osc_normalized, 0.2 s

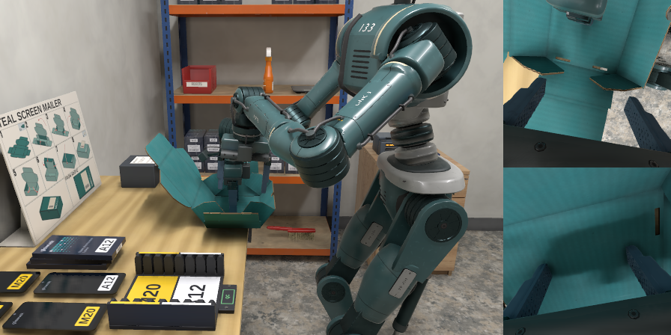R 431 -28 795, 0 0 -100, 0 -100 0, 89. L 402 108 897, 9 -6 -99, -100 0 -9, 94. Base. Camera 364 1083 1252, 1 -95 -30, -100 -2 0

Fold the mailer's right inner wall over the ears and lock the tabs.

[0.000, 0.000, 0.000, 0.000, 0.000, 0.000, -0.63, 0.089, -0.034, -0.007, 0.094, 0.134, 0.009, -0.81, 0.000, 0.000, 0.000]
